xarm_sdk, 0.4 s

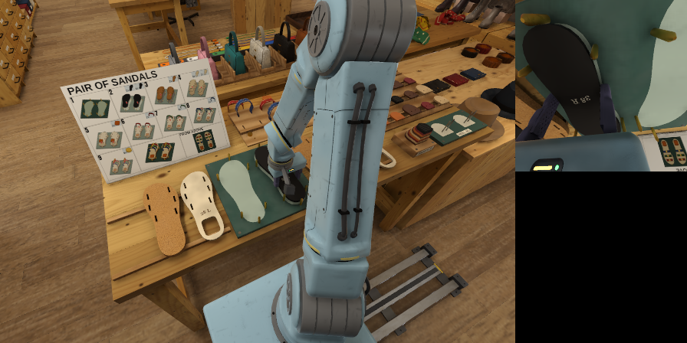R 397 -102 24, -1 1 -100, 2 100 1, 64. Base. Camera 9 151 624, 58 -28 -77, -43 -90 0
arm.set_servo_cartesian([396.7, -102.2, 24.4, 179.5, -0.4, 178.9])
arm.set_gripper_position(754)
base.move(0.0, 0.0, 0.0)

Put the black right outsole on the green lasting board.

arm.set_servo_cartesian([396.9, -102.1, 13.0, 179.6, -0.3, 178.9])
arm.set_gripper_position(652)
